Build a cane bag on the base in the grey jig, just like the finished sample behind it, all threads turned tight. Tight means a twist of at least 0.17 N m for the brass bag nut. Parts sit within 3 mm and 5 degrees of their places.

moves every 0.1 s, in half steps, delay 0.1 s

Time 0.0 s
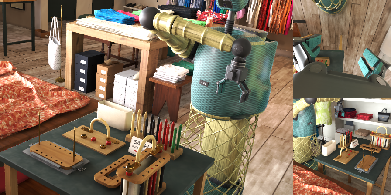C521 R614639635499600500569501427112e514569703

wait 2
R499500502 B501500502
R498500503 B502500504
R498500503500502500500 B502500506
R499500506 B503500508
R497498508500502500500 B504500510
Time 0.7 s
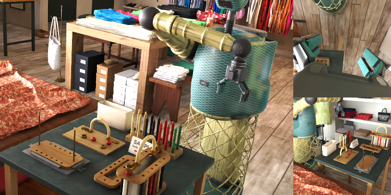C521 R614639635499600500569501428112e514569702

R495500508500504500500 B505500512
R491500511500504500500 B506500513
R487500513500504500500 B506500515
R484500514500504500500 B507500517
R484500514500506500500 B508500518
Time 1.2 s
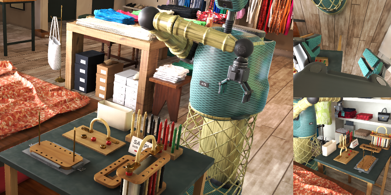C521 R616639635499600500570500429112e513568696

R483500515502506501500 B508500519
R482500517502506501500 B508500520
R479500518500508500500 B509500521
R477500518500508500500 B509500522
R474500519500508500500 B509500523
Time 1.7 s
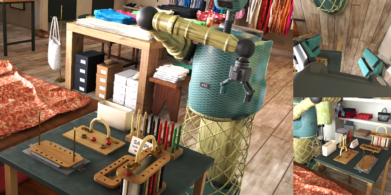C521 R618639635499600500571501429112e510567688

R476500520500508500500 B510500523
R475500522500508500500 B510500523
R472500518502510501500 B510500524
R473500521502510501500 B510500524
R473500521500508500500 B510500524
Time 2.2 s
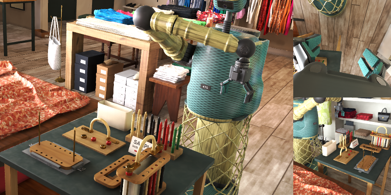C521 R618639635499600500571501430112e507566679

R471500520500508500500 B510500523
R469498519500510500500 B510500523
R471498520502510501500 B510500522
R474500519502508501500 B509500522
R473500516500508500500 B508500521
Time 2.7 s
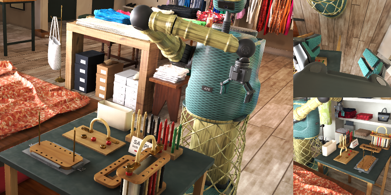C521 R618638635499600500571501430112e504564670

R473500516500508500500 B508500519
R473500516500508500500 B508500518
R476500516502508501500 B507500517
R478498512502508501500 B507500515
R480500513500506500500 B506500514
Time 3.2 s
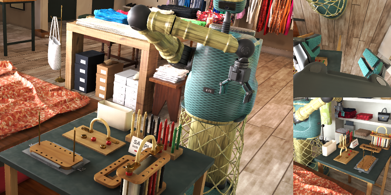C521 R617639635499600500571501429112e501563662

R479500511500506500500 B505500512
R483500508500506500500 B504500510
R486500508500504500500 B504500508
R487500506500504500500 B503500507
R488500504 B502500505
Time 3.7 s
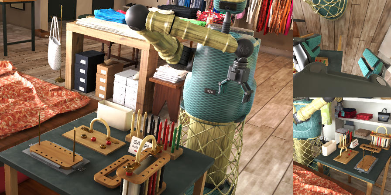C521 R616639635499600500570501429112e499563658

R491500504500502500500
R492498502500502500500
R494500501
R497500501502502501500
R498500499
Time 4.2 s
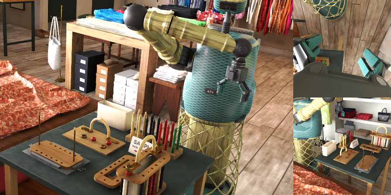C521 R614639635499600500569500428112e497563658

hold
hold
hold
hold
R485502502500504500466
R464504508500510500500
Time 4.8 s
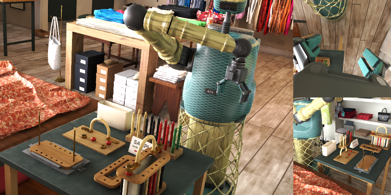C521 R613639635499600500569501427112e497563658

R435506514500518500500
R413510519500524500500
R400510520500528500500
R396510520500530500500
R396512520499530502500
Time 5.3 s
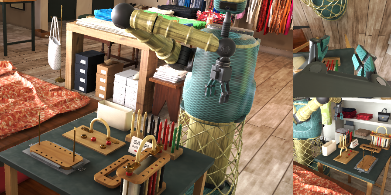C521 R594641639499600500554501416078e480564672

R397512521499530502500
R397510521502530501500e425530590
R396510520502530501500e428536592
R396512520501530503500e433534595
R396510520499530502500
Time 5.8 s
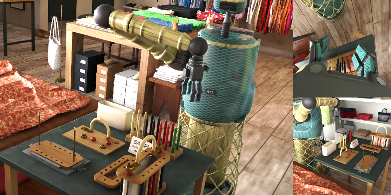C521 R565644644500600500528500404078e458572697

R397512521499530502500
R396512520501530503500
R396510520502530501500
R396510520502530501500
R396510520501530503500e468552596
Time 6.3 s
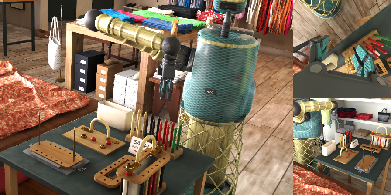C521 R537647650501600500499500400078e443583726

R396510520501530503500e473558592
R397512518501530503500
R396510520499530502500
R396510520499530502500
R396512520502530501500
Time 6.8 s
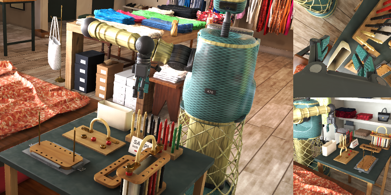C521 R508650656501600500471500404078e436599753

R401520518502528501500
R412528516501526503500
R441536511501518503500
R472540504501508503500
R492528497
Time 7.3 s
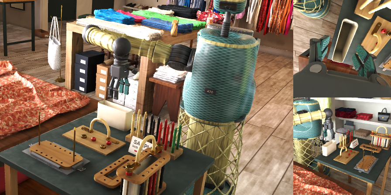C521 R484657660501600500449501414078e436611771

hold
R502500501
hold
hold
hold
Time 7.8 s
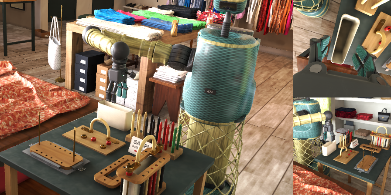C521 R483661660500600500448500415078e436612772

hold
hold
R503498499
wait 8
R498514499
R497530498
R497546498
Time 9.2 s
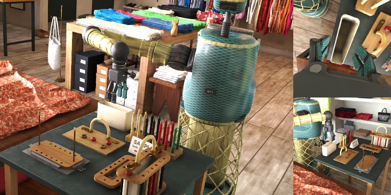C521 R483662660500600500448500415078e436613771

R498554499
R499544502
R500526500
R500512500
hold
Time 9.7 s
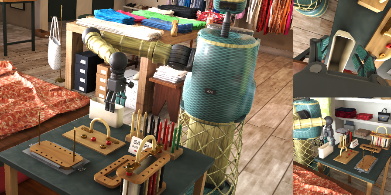C521 R482674660500600500448500415078e435615772

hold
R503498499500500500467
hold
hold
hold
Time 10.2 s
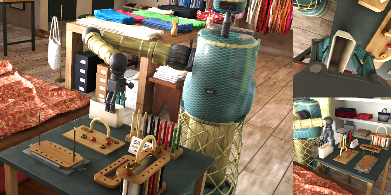C521 R482674660500600500448500415064e435615772

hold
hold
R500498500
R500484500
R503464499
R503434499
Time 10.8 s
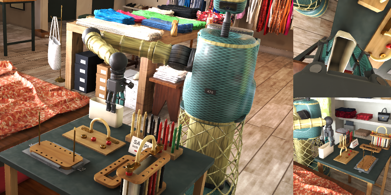C521 R482673660500600500448500415055e436615772

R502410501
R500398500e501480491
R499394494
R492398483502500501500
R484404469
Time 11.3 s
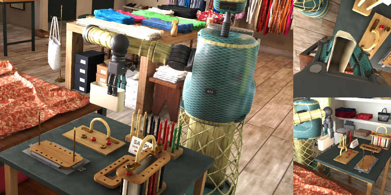C521 R481649660500600500448500415055e436610770

R471422449
R461440431
R452464418499502502500
R449484412499502502500
R447494411e504478434
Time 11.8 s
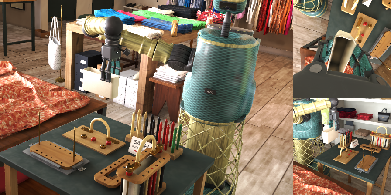C521 R472630644500600500447501415055e437597757

R446498409
R446500409499502502500
R449498409
R449498409
R447498411
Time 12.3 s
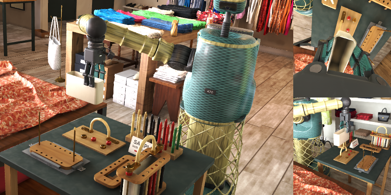C521 R457629619501600501447501415055e439591737

R446500409498502503500
R446500409e520494418
R447500411
R447500411499502502500
R449500412
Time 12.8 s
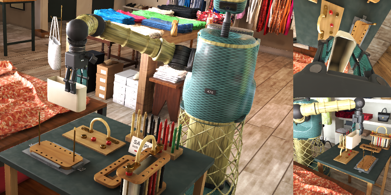C521 R442629594501600501446501416055e445587714

R453500416
R461500433
R472500454
R484500476
hold
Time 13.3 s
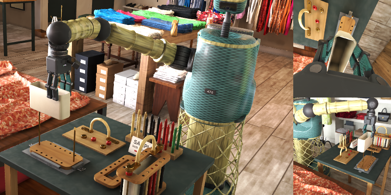C521 R430629575501600501445501416055e454587692

R500498500
hold
hold
hold
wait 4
R502512497499502502500
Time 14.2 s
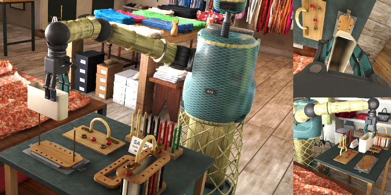C521 R430629574500600500445500416055e454587691

R503530495501504503500
R502558497
R502584497500498500500
R497608501498498496500
R494614501
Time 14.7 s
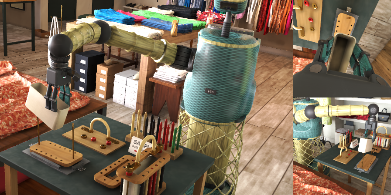C521 R430642573496600502445499417055e453590690

R496606502
R502588501
R503568502
R499552502
R496540502
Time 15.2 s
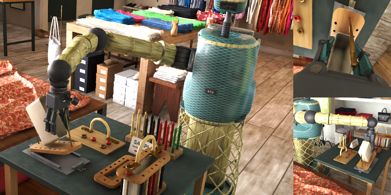C521 R431664572497600501445499417055e450600691

R496528502
R498516503
hold
hold
R496510502
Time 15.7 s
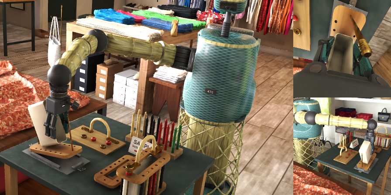C521 R430668573497600502445499416055e450602691

R496508502
R496496502
R496478502
R498444503
R502414501
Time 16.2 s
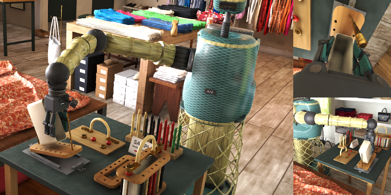C521 R429665573499600500445500417055e450601692

R504400500
R502400501e511468497
R499404502
R500410500
R504426498
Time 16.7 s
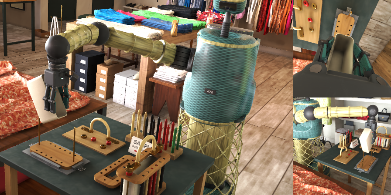C521 R429638573500600500445499417055e452592692

R504448498
R500476500
R500492500
hold
hold
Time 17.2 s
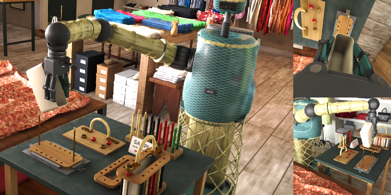C521 R430629573499600500445500417055e455587690

hold
hold
hold
hold
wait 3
R499510502498502499500
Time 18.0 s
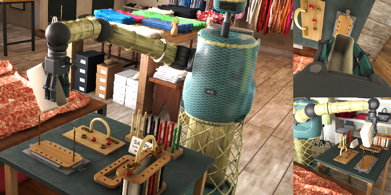C521 R430629573499600500445500417055e455587690

R496528502498502496500
R497556501
R500580500
R502592501
R502594501
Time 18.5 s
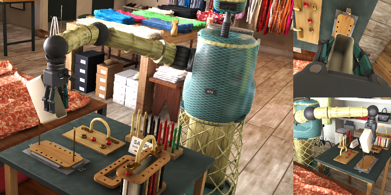C521 R429644573501600499444500417055e452593692

R502590501
R502582501
R499562502
R499542502
R501524503
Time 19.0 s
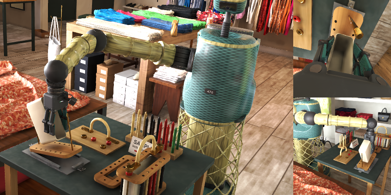C521 R429665573501600499444500417055e449601692

R502516501
hold
hold
hold
R499494502
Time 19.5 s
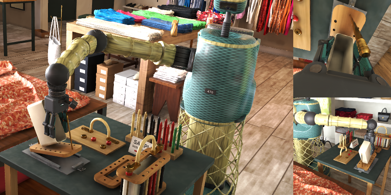C521 R430667573499600501444500417055e450602692

R499476502
R499444502
R502414501
R503400499
R500402500
